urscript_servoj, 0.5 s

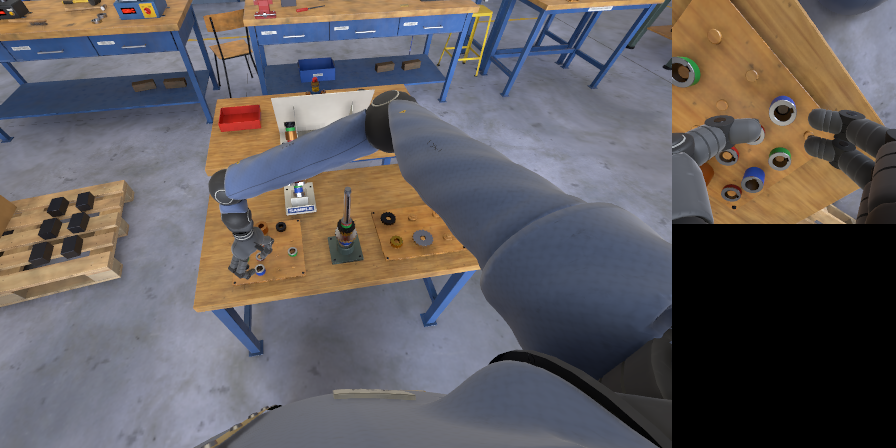R joints 78 3 -112 85 -66 -11 39, 667 163 59, 0 1 -100, -69 73 0, 44, tips 0 -34 159, 15 32 160, -15 32 160. Torso joints 892. Base. Head -11 52. Camera 132 -17 929, 60 -11 -79, -18 -98 0
servoj([1.3547, 0.0476, -1.9555, 1.4750, -1.1495, -0.1850, 0.6734])
rq_move(182)
set_thumb([0.000, -0.034, 0.159])
set_index([0.015, 0.032, 0.160])
set_middle([-0.015, 0.032, 0.160])
set_torso([0.892])
set_base([0.000, 0.000, 0.0000])
set_head([-0.1850, 0.9135])

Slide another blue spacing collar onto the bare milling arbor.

servoj([1.3246, 0.0419, -1.9697, 1.4355, -1.1251, -0.1960, 0.6420])
set_base([0.000, 0.000, -0.0007])
